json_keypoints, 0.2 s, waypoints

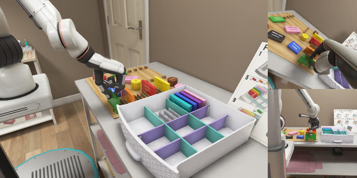R 411 -239 76, 1 1 -100, 100 0 1, 0, tips 21 52 175, 26 83 177, 6 62 95, -14 57 85, -30 57 77. Base. Camera 214 -832 406, 40 80 -45, 88 -47 -5
{"arm": {"points": [409.4, -240.2, 196.1, 400.9, -239.3, 76.0, 420.9, -239.3, 76.2], "thumb": [21.2, 52.4, 175.4], "index": [26.1, 83.0, 177.1], "middle": [6.4, 61.8, 95.3], "ring": [-14.0, 57.4, 85.2], "little": [-29.9, 57.2, 76.7]}, "base": [0.0, 0.0, 0.000]}

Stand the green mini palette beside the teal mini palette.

{"arm": {"points": [409.8, -240.5, 204.6, 401.2, -239.6, 84.5, 421.2, -239.7, 84.7], "thumb": [22.5, 60.5, 172.9], "index": [25.1, 75.0, 174.1], "middle": [7.4, 61.8, 91.3], "ring": [-14.0, 58.4, 81.2], "little": [-29.7, 57.9, 74.5]}}
